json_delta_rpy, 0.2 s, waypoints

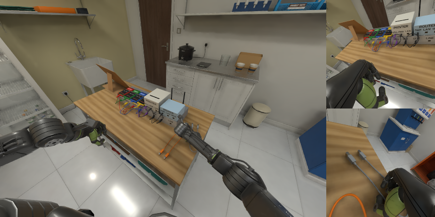R 569 -44 -5, 16 8 -98, 37 -93 -1, 9, tips 18 30 106, 18 64 107, 6 43 75, -10 40 66, -21 40 59. L 326 370 197, 10 -23 -97, -91 -42 1, 10, tips 17 -29 106, 18 -64 108, 7 -43 74, -10 -41 66, -21 -39 60. Base. Head 16 39. Camera 104 26 628, 75 21 -63, 27 -96 0

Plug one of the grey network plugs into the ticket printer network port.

{"right": {"position": {"x": -0.5, "y": -0.3, "z": -9.0}, "rotation": {"roll": 0.0, "pitch": 0.1, "yaw": 0.0}, "thumb": {"thumb_x": 0.1, "thumb_y": -0.2, "thumb_z": 0.3}, "index": {"index_x": -0.1, "index_y": 0.3, "index_z": 0.5}, "middle": {"middle_x": -0.1, "middle_y": -0.1, "middle_z": 0.0}, "ring": {"ring_x": 0.0, "ring_y": 0.3, "ring_z": -0.4}, "little": {"little_x": 0.2, "little_y": -0.1, "little_z": -0.8}}, "left": {"position": {"x": -0.8, "y": 0.7, "z": 0.2}, "thumb": {"thumb_x": 0.0, "thumb_y": 0.2, "thumb_z": 0.0}, "index": {"index_x": 0.0, "index_y": 0.0, "index_z": -0.1}, "middle": {"middle_x": 0.0, "middle_y": 0.0, "middle_z": 0.1}, "ring": {"ring_x": 0.0, "ring_y": -0.1, "ring_z": -0.3}, "little": {"little_x": 0.6, "little_y": -0.1, "little_z": -0.6}}, "base": {"forward": -0.1, "left": 0.0, "turn_left": 0.0}}
